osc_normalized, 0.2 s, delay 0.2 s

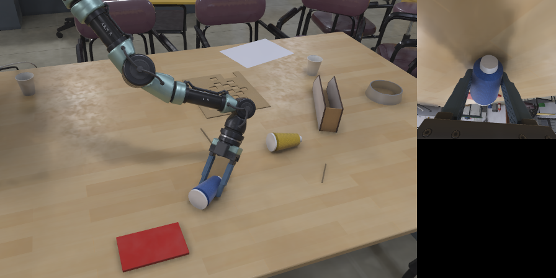R 340 -325 19, -51 -39 -77, 61 -79 0, 47. Camera 60 -1050 784, 28 75 -60, 94 -33 3

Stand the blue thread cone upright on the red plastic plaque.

[-0.001, -0.013, 0.121, 0.007, -0.019, -0.017, 0.08]
